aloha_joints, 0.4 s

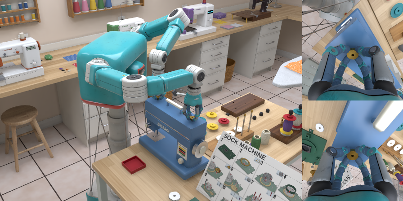R joints 87 57 -76 96 -82 87 -165, 485 -226 302, 1 0 -100, 75 66 1, 20, tips 0 -16 123, 16 0 124, 0 17 122, -17 0 123. L joints 123 13 -93 100 -63 64 165, 278 -88 302, 1 0 -100, 45 89 0, 20, tips 0 17 123, 17 0 123, 0 -16 123, -16 0 122. Torso joints 503. Base. Camera 702 -1425 1058, -29 83 -49, 95 33 0
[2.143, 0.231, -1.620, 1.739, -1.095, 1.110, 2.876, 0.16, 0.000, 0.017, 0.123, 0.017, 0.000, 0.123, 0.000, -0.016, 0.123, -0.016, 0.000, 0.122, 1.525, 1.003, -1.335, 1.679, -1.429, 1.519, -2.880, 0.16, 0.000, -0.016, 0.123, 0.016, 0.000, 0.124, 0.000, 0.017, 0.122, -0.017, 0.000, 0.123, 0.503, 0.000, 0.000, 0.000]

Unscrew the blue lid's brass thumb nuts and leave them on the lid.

[2.148, 0.242, -1.607, 1.737, -1.085, 1.126, 2.854, 0.04, 0.000, 0.004, 0.116, -0.002, -0.002, 0.113, -0.003, 0.003, 0.113, 0.002, -0.002, 0.113, 1.537, 1.005, -1.329, 1.675, -1.418, 1.531, -2.866, 0.04, 0.000, -0.006, 0.118, 0.001, 0.000, 0.116, 0.000, 0.005, 0.116, -0.004, 0.000, 0.117, 0.503, 0.000, 0.000, 0.000]
